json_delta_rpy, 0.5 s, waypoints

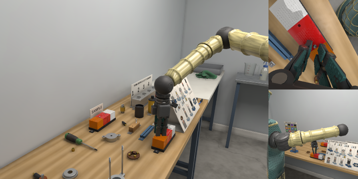R 597 -221 936, 1 0 -100, -62 78 0, 17. Camera 284 647 1435, 45 -84 -31, -88 -48 3

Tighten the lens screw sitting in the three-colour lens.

{"arm": {"position": {"x": -0.8, "y": 1.9, "z": -1.3}, "rotation": {"roll": 0.0, "pitch": 0.2, "yaw": 11.5}}}
